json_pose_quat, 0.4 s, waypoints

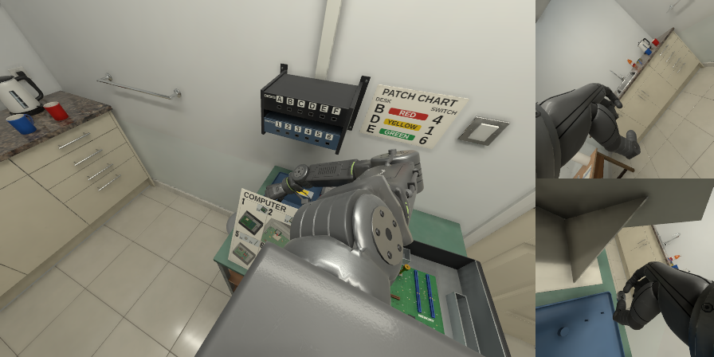R 330 -507 114, 24 -12 -96, 72 68 9, 7, tips 14 24 91, 15 51 92, 5 37 55, -8 33 50, -18 33 45. L 532 299 377, 41 8 -91, -90 15 -40, 28, tips 13 -11 91, 13 -67 92, 5 -36 62, -8 -34 55, -18 -33 50. Base. Head -60 46. Camera 99 -72 771, 34 -60 -72, -87 -50 0
{"right": {"position": [0.330, -0.507, 0.114], "rotation": [0.135, 0.397, 0.908, -0.008], "gripper": 0.007, "thumb": [0.014, 0.024, 0.091], "index": [0.015, 0.051, 0.092], "middle": [0.005, 0.037, 0.055], "ring": [-0.008, 0.033, 0.050], "little": [-0.018, 0.033, 0.045]}, "left": {"position": [0.532, 0.299, 0.377], "rotation": [0.187, -0.643, 0.735, -0.108], "gripper": 0.028, "thumb": [0.013, -0.011, 0.091], "index": [0.013, -0.067, 0.092], "middle": [0.005, -0.036, 0.062], "ring": [-0.008, -0.034, 0.055], "little": [-0.018, -0.033, 0.050]}, "base": [0.000, 0.000, 0.000], "head": [-1.050, 0.798]}

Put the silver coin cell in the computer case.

{"right": {"position": [0.329, -0.506, 0.115], "rotation": [0.136, 0.397, 0.908, -0.008], "gripper": 0.000, "thumb": [0.015, 0.029, 0.089], "index": [0.016, 0.046, 0.090], "little": [-0.017, 0.033, 0.045]}, "left": {"position": [0.530, 0.300, 0.378], "gripper": 0.029, "ring": [-0.008, -0.034, 0.054]}, "base": [-0.097, 0.028, -0.153], "head": [-1.049, 0.799]}
